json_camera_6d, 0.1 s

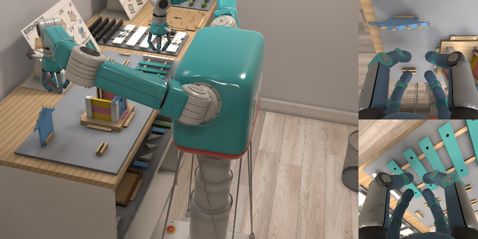R -87 -308 2097, -4 82 57, -100 -6 2, 24, tips 0 -19 123, 18 0 123, 0 18 123, -18 0 123. L -417 -112 1655, -3 82 57, -50 -51 70, 32, tips 0 23 123, 23 0 123, 0 -23 123, -23 0 124. Base. Camera 1083, 4 -82 -57
{"right": {"position": [-0.087, -0.308, 2.097], "rotation": [-0.048, 0.566, -0.823, -0.998, -0.059, 0.017], "gripper": 0.024, "thumb": [0.000, -0.019, 0.123], "index": [0.018, 0.000, 0.123], "middle": [0.000, 0.018, 0.123], "ring": [-0.018, 0.000, 0.123]}, "left": {"position": [-0.417, -0.112, 1.655], "rotation": [-0.867, 0.263, -0.424, -0.498, -0.506, 0.704], "gripper": 0.032, "thumb": [0.000, 0.023, 0.123], "index": [0.023, 0.000, 0.123], "middle": [0.000, -0.023, 0.123], "ring": [-0.023, 0.000, 0.124]}, "base": [0.000, 0.000, 0.000]}

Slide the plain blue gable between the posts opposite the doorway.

{"right": {"position": [-0.087, -0.308, 2.097], "rotation": [-0.048, 0.566, -0.823, -0.998, -0.059, 0.018], "gripper": 0.023, "thumb": [0.000, -0.019, 0.123], "index": [0.018, 0.000, 0.123], "middle": [0.000, 0.018, 0.123], "ring": [-0.018, 0.000, 0.123]}, "left": {"position": [-0.455, -0.080, 1.650], "rotation": [-0.863, 0.260, -0.433, -0.504, -0.506, 0.700], "gripper": 0.032, "thumb": [0.000, 0.023, 0.123], "index": [0.023, 0.000, 0.123], "middle": [0.000, -0.022, 0.123], "ring": [-0.023, 0.000, 0.124]}, "base": [0.000, 0.000, 0.000]}
